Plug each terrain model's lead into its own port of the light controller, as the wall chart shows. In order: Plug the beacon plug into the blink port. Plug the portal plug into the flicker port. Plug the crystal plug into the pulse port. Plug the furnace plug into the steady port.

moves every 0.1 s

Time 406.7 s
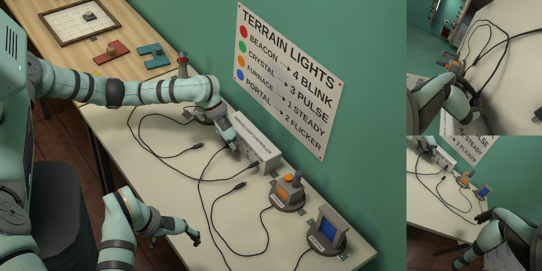C546 R484745402500600500599500517081t513490603i518589604m503590605e451710324 L521769499520597513445500584002t515472590i516452592m506463555e433742529

L500499501
L501498502
L503497503
L504498504
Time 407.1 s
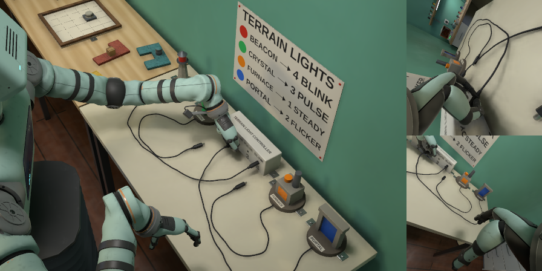C546 R484745402500600500599500517081t513490603i518589604m503590605e451710324 L522769500520597514445500584002t515472590i516452592m506463555e433742529

L503498503
hold
Lt500496498i500505498m500499499
Lt500495498i501505498
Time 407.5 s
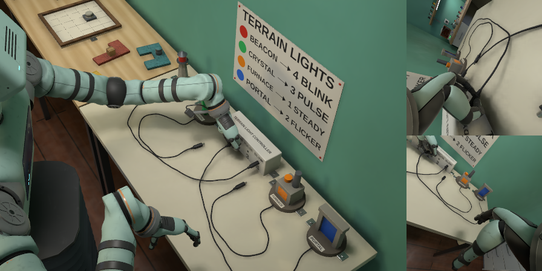C546 R484745401500600500599500517081t513490603i518589604m503590605e451710324 L523769500520597514445500584002t515472590i516452591m506463555e434741528

Lt500494498i501506498m500499498
L500499501500501500500t501489495i502510494m500500499
L500499502500503500500t501482490i503516489
L500499502499505500500t502480488i504518487
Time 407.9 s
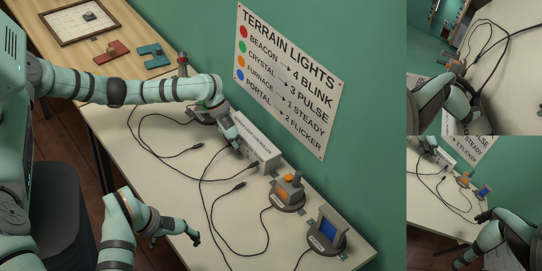C546 R484745402500600500599500517081t513490603i518589604m503590605e451710324 L523769500521597513447500585001t516471590i516452591m506462553e434741528

L501498503500506500500i504519487
L501498503500506500500
L501498503500506500500
L502499503500505500500i504519486
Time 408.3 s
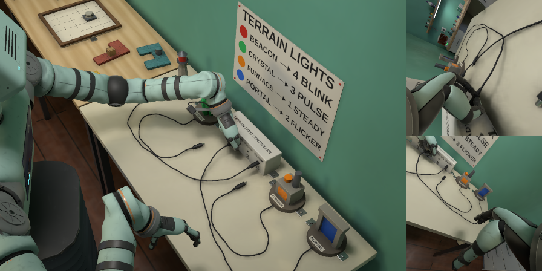C546 R484745402500600500599500517081t513490603i518589604m503590605e451710324 L524769501522597511455500589001t516471590i516453592m506462553e435739528

L503499503500503500500
L503498504500502500500
L504498504
L505498505
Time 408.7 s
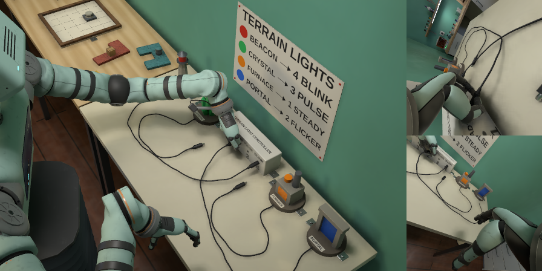C546 R484745401500600500599500517081t513490603i518589604m503590605e451710324 L524769501522597510458500591000t518471589i516453591m506462553e437738528

L505498505
L504499505
L503499505500501500500
hold
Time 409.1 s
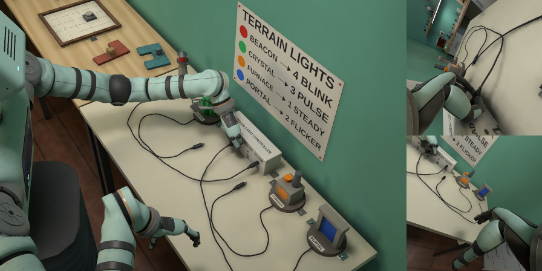C546 R484745401500600500599500517081t513490603i518589604m503590605e451710324 L525769502522597510459500591000t518470589i516453591m506462553e438737527

L502500505
L502500504500498500500
L500499502500495500500
L499499501499494500500
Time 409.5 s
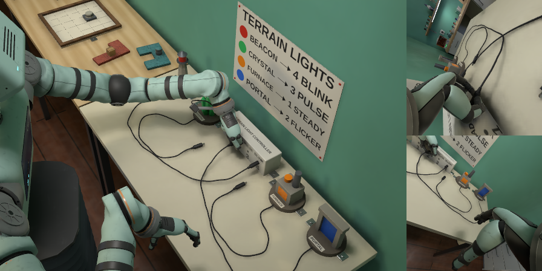C546 R484745401500600500599500517081t513490603i518589604m503590605e451710324 L525769501522597511456500590000t518470589i516453591m506462553e437738527

L498499501499494500500
L498498500500495500500
hold
L499498501
